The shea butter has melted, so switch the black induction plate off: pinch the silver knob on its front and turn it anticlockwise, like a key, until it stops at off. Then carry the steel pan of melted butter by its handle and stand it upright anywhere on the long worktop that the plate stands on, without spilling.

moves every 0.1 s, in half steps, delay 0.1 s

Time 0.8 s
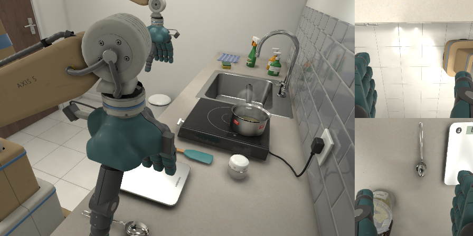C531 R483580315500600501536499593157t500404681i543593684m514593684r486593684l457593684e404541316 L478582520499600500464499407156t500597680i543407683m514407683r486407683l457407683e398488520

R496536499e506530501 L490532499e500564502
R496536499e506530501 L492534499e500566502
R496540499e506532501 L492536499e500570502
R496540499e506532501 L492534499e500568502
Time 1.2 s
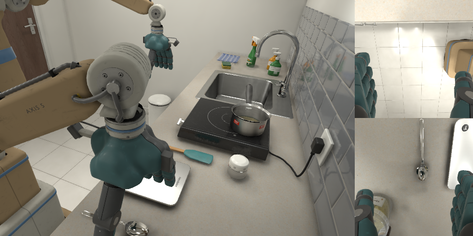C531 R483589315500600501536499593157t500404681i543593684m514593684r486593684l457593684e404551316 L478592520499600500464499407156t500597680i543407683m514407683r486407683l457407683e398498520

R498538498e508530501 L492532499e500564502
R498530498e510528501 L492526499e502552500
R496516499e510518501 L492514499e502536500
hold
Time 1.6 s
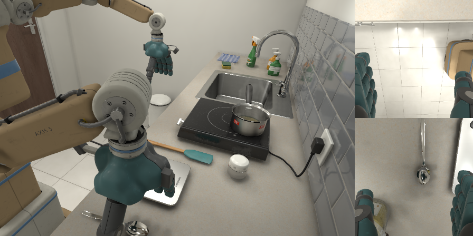C531 R483597315500600501536499593157t500404681i543593684m514593684r486593684l457593684e405559316 L478599520499600500464499407156t500597680i543407683m514407683r486407683l457407683e399503520

hold
hold
hold
hold
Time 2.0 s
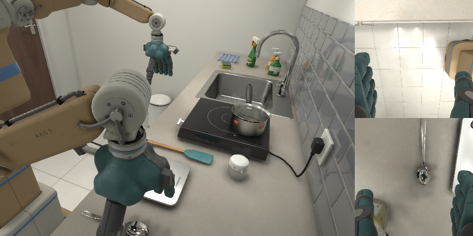C531 R483596315500600501536499593157t500404681i543593684m514593684r486593684l457593684e405559316 L478599520499600500464499407156t500597680i543407683m514407683r486407683l457407683e399503520

L492494487502510498500t500496500i500504500m500504500r500504500l500504500
L495494477504520497500t500490500i500510500m500510500r500510500l500510500
R495498497 L493492481504514497500t500488500i500512500m500512500r500512500l500512500
Lt500489500i500511500m500511500r500511500l500511500
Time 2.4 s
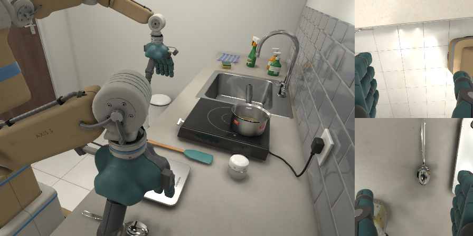C531 R483596315500600501536499593157t500404681i543593684m514593684r486593684l457593684e405559316 L479599516501600502455502410148t500589681i543415684m514415684r486415684l457415684e399502519

Lt500490499i500511500m500511500r500511500l500511500
Lt500490500i500511500m500511500r500511500l500511500
Lt500490500i500511500m500511500r500511500l500511500
Lt500490500i500511500m500511500r500511500l500511500
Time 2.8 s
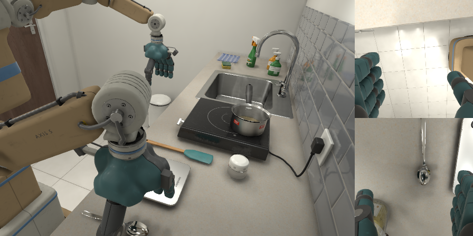C531 R483596315500600501536499593157t500404681i543593684m514593684r486593684l457593684e405559316 L479599517501600501455502410125t500578681i543428684m514428684r486428684l457428684e399502519

Lt500490500i500511500m500511500r500511500l500511500
Lt500490500i500511500m500511500r500511500l500511500
Lt500490500i500511500m500511500r500511500l500511500
Lt500490500i500511500m500511500r500511500l500511500
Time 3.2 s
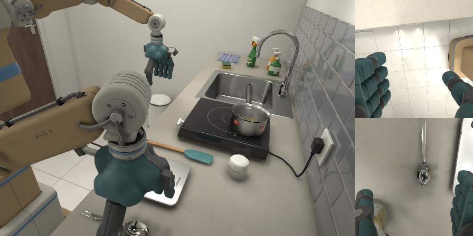C531 R483597315500600501536499593157t500404681i543593684m514593684r486593684l457593684e405559316 L479599516501600501455502410102t500568681i543440684m514440684r486440684l457440684e399502519

Lt500490500i500511500m500511500r500511500l500511500
Lt500490500i500512500m500512500r500512500l500512500
Lt500490500i500512500m500512500r500512500l500512500
Lt500490500i500505500m500505500r500505500l500505500
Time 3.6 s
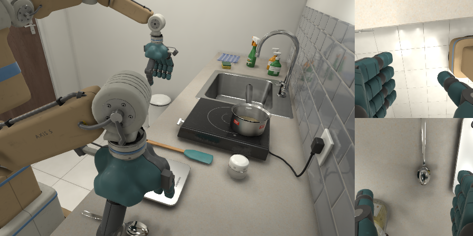C531 R483597315500600501536499593157t500404681i543593684m514593684r486593684l457593684e405559316 L479599516501600501455502410079t500559681i543453684m514453684r486453684l457453684e399502519

Lt500489500i500505500m500505500r500505500l500505500
Lt500489500
Lt500499499
Lt500493499i500505499m500505499r500505499l500505499
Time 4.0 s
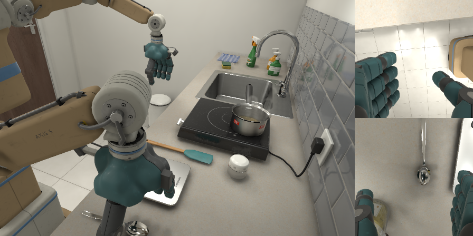C531 R483597315500600501536499593157t500404681i543593684m514593684r486593684l457593684e405559316 L479599516501600501455502410066t500549681i543458684m514458684r486458684l457458684e399502519

R498496498500500498500 L490492499500502500500t500496500i500501500m500501500r500501500l500501500
R506496497501500492500 L492492487502510498500t500494499i500502499m500502499r500502499l500502499
R514496496500500486500 L496494474504522497500t500499500i500499500m500499500r500499500l500499500
R509496491500498486500 L498492462505534495500t500498500
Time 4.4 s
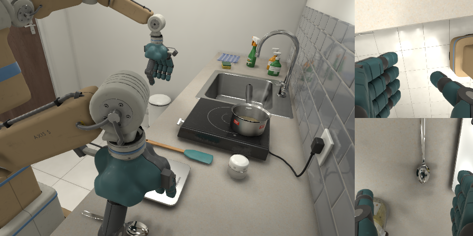C531 R485596314506600501536497593157t500404681i543593684m514593684r486593684l457593684e404560316 L479599514501600503448503415060t500545680i543460683m514460683r486460683l457460683e400503519

R497494490500498488500 L499494452507544493500
R490494487500500488500 L499494450511548492500
R488494486498500488500 L501494449511550492500
R487492484498498488500 L501494453511550490500
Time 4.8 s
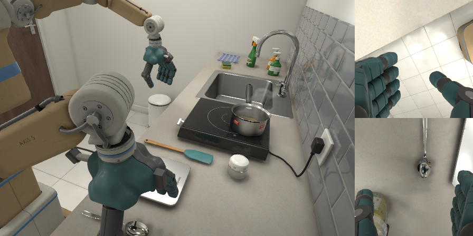C531 R484596312515599500535495594157t500404681i543593684m514593684r486593684l457593684e400566315 L481599503509599508422512439060t500545680i543459683m514459683r486459683l457459683e400503519

R485492484498498486500 L500494456511550490500
R483490480498500486500 L500494456513548490500
R479488479498502486500 L500494456513548490500
R478486475496502484500 L500496456512548488500
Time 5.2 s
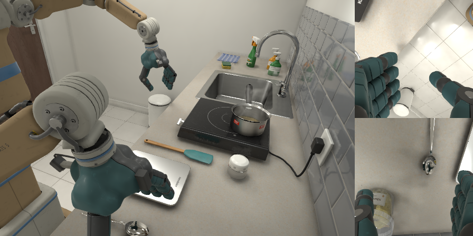C531 R481594308526597499534492594157t500404681i543593684m514593684r486593684l457593684e394573314 L483599492520597512406522475059t500544680i543459683m514459683r486459683l457459683e400505520

R476486473496500484500 L502496457512548488500
R474484472495502482500 L502496457512548486500
R472484472493502483500 L501496455512548486500
R469482470493502483500 L500496456514548484500
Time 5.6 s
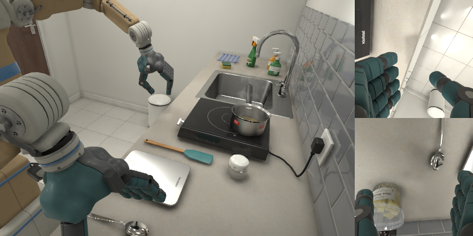C531 R476591302539592495533491594157t500404681i543593684m514593684r486593684l457593684e386581314 L485600482534593512406533513059t500544680i543459683m514459683r486459683l457459683e399508520

R469480470493502483500 L503498453513546482500
R467478468492504485500 L503498449513546480500
R465476469492504485500 L504500447513546478500
R463476471491502483500 L506502443513542476500
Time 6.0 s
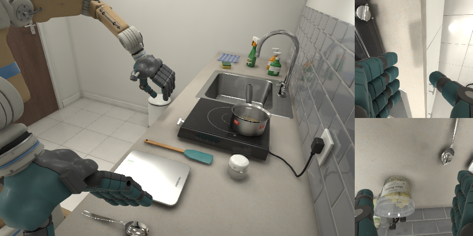C531 R469586295552585488534492594157t500404681i543593684m514593684r486593684l457593684e378587313 L487600469554584505427544552059t500544680i543459683m514459683r486459683l457459683e395519522

R464476473490502485500 L506502434510540472500
R466476477490504487500 L507504424505534467500
R469476478492504487500 L510506416500528462500
R471480480492502489500 L511504413497518464500
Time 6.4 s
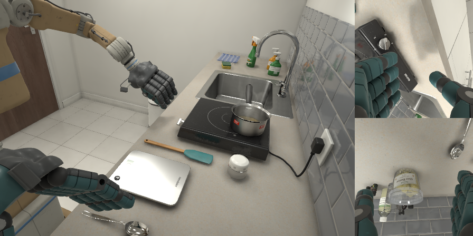C531 R462581290559579482535495593157t500404681i543593684m514593684r486593684l457593684e371591313 L490601454571570493452555568059t500544680i543459683m514459683r486459683l457459683e385550518

R473482482493502491500 L512502415491506469500
R477482483495502493500 L510504420488500475500
R478484485495502493500 L508504432489498481500
R480486489495502493500 L505502453492498489500
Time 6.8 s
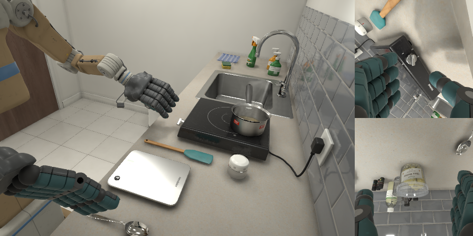C531 R457578287564574478536497593157t500404681i543593684m514593684r486593684l457593684e366594312 L493601437583554488465568565059t500544680i543459683m514459683r486459683l457459683e374583495

R487490496 L501498478495498495500
hold
L496498501
hold
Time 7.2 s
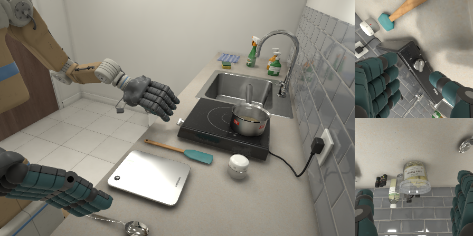C531 R456577286565572477536497593157t500404681i543593684m514593684r486593684l457593684e365594313 L494601435584552488466570563059t500544680i543459683m514459683r486459683l457459683e373587490

hold
hold
R495496497 L496494499
R493496497 L493494497
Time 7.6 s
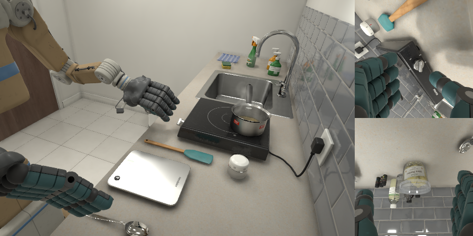C531 R456577286565572477536497593157t500404681i543593684m514593684r486593684l457593684e365594312 L494601435584552488466570563059t500544680i543459683m514459683r486459683l457459683e373587490

hold
hold
R498496498
L498496500
